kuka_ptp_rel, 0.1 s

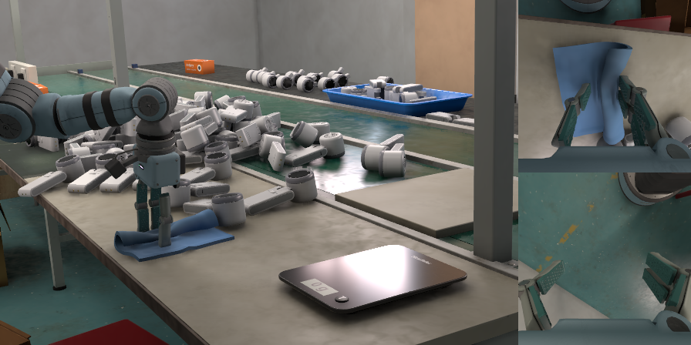R joints 31 24 83 23 -115 -3, 430 -354 865, 0 0 -100, 0 100 0, 120. L joints 17 29 80 20 -105 42, 349 414 777, -13 12 -98, -74 65 18, 47. Torso joints 363. Camera 908 -738 1163, -30 93 -23, 95 29 -6

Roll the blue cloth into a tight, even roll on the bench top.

R: PTP_REL {A1 -0.08, A2 0.04, A3 0.18, A4 0.07, A5 -0.07, A6 0.07}
R: GRIP(120.0)
L: PTP_REL {A1 -0.06, A2 -0.14, A3 0.25, A4 -0.36, A5 -0.10, A6 0.08}
L: GRIP(46.6)
